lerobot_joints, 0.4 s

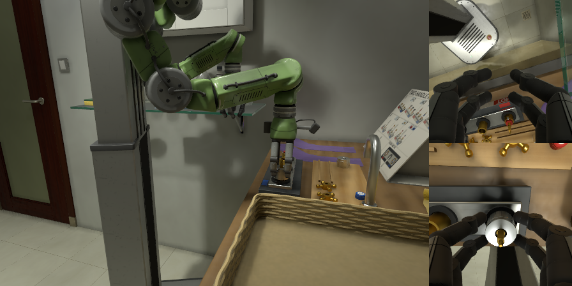R joints -13 -43 56 88 136 125 -98, 337 -136 77, 0 0 -100, -38 -92 0, 35, tips 19 -25 147, 18 26 147, -18 26 147, -18 -26 147. L joints -10 -59 55 122 75 -165 -50, 243 170 190, 0 0 -100, 70 71 0, 24, tips 18 20 147, 18 -20 147, -18 -20 147, -18 20 147. Torso joints 840. Base. Camera 92 -827 345, 8 96 -26, 100 -8 -1
{"right_j1.pos": -13.4, "right_j2.pos": -43.2, "right_j3.pos": 56.1, "right_j4.pos": 87.8, "right_j5.pos": 135.9, "right_j6.pos": 125.4, "right_j7.pos": -98.4, "right_grip.pos": 28, "right_thumb_x.pos": 18.6, "right_thumb_y.pos": -25.5, "right_thumb_z.pos": 146.6, "right_index_x.pos": 18.4, "right_index_y.pos": 25.6, "right_index_z.pos": 146.9, "right_middle_x.pos": -18.4, "right_middle_y.pos": 25.8, "right_middle_z.pos": 146.7, "right_ring_x.pos": -18.4, "right_ring_y.pos": -26.0, "right_ring_z.pos": 146.6, "left_j1.pos": -9.9, "left_j2.pos": -59.3, "left_j3.pos": 55.1, "left_j4.pos": 122.4, "left_j5.pos": 74.7, "left_j6.pos": -164.6, "left_j7.pos": -50.1, "left_grip.pos": 19, "left_thumb_x.pos": 18.4, "left_thumb_y.pos": 19.9, "left_thumb_z.pos": 146.5, "left_index_x.pos": 18.4, "left_index_y.pos": -19.7, "left_index_z.pos": 146.9, "left_middle_x.pos": -18.4, "left_middle_y.pos": -19.7, "left_middle_z.pos": 146.9, "left_ring_x.pos": -18.4, "left_ring_y.pos": 19.7, "left_ring_z.pos": 146.9, "t1.pos": 839.7, "forward.pos": 0.0, "left.pos": 0.0, "turn_left.pos": 0.0}

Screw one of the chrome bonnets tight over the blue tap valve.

{"right_j1.pos": -13.5, "right_j2.pos": -44.7, "right_j3.pos": 58.9, "right_j4.pos": 85.7, "right_j5.pos": 136.5, "right_j6.pos": 124.5, "right_j7.pos": -118.2, "right_grip.pos": 28, "right_thumb_x.pos": 18.6, "right_thumb_y.pos": -25.2, "right_thumb_z.pos": 146.6, "right_index_x.pos": 18.4, "right_index_y.pos": 26.0, "right_index_z.pos": 146.8, "right_middle_x.pos": -18.4, "right_middle_y.pos": 25.4, "right_middle_z.pos": 146.9, "right_ring_x.pos": -18.4, "right_ring_y.pos": -25.8, "right_ring_z.pos": 146.4, "left_j1.pos": -9.9, "left_j2.pos": -59.3, "left_j3.pos": 55.1, "left_j4.pos": 122.4, "left_j5.pos": 74.7, "left_j6.pos": -164.6, "left_j7.pos": -50.1, "left_grip.pos": 19, "left_thumb_x.pos": 18.4, "left_thumb_y.pos": 20.3, "left_thumb_z.pos": 147.1, "left_index_x.pos": 18.4, "left_index_y.pos": -20.0, "left_index_z.pos": 147.0, "left_middle_x.pos": -18.4, "left_middle_y.pos": -20.0, "left_middle_z.pos": 147.0, "left_ring_x.pos": -18.4, "left_ring_y.pos": 20.1, "left_ring_z.pos": 147.0, "t1.pos": 839.8, "forward.pos": -0.2, "left.pos": 0.0, "turn_left.pos": 0.0}
